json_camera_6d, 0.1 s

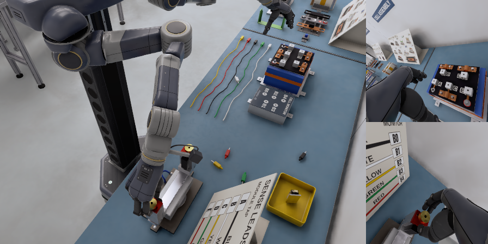R -84 216 775, 1 64 77, -47 68 -56, 32, tips 15 23 125, 24 70 125, 6 70 125, -10 40 61, -22 39 57. L 396 -389 1202, 8 67 73, -95 27 -15, 96, tips 15 12 123, 21 -106 124, 4 -106 125, -13 -107 122, -28 -104 102. Base. Camera 902, -1 -64 -76
{"right": {"position": [-0.084, 0.216, 0.775], "rotation": [0.884, 0.353, -0.305, -0.467, 0.683, -0.562], "gripper": 0.032, "thumb": [0.015, 0.023, 0.125], "index": [0.024, 0.070, 0.125], "middle": [0.006, 0.070, 0.125], "ring": [-0.010, 0.040, 0.061], "little": [-0.022, 0.039, 0.057]}, "left": {"position": [0.396, -0.389, 1.202], "rotation": [0.301, 0.687, -0.662, -0.950, 0.274, -0.148], "gripper": 0.096, "thumb": [0.015, 0.012, 0.123], "index": [0.021, -0.106, 0.124], "middle": [0.004, -0.106, 0.125], "ring": [-0.013, -0.107, 0.122], "little": [-0.028, -0.104, 0.102]}, "base": [0.000, 0.000, 0.000]}

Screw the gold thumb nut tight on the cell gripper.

{"right": {"position": [-0.084, 0.216, 0.774], "rotation": [0.981, 0.144, -0.132, -0.196, 0.749, -0.633], "gripper": 0.033, "thumb": [0.016, 0.022, 0.125], "index": [0.024, 0.070, 0.125], "middle": [0.006, 0.070, 0.125], "ring": [-0.010, 0.040, 0.065], "little": [-0.021, 0.039, 0.059]}, "left": {"position": [0.396, -0.389, 1.201], "rotation": [0.301, 0.688, -0.661, -0.950, 0.274, -0.147], "gripper": 0.096, "thumb": [0.015, 0.012, 0.123], "index": [0.021, -0.106, 0.124], "middle": [0.004, -0.106, 0.125], "ring": [-0.013, -0.107, 0.122], "little": [-0.028, -0.104, 0.102]}, "base": [0.000, 0.000, 0.000]}
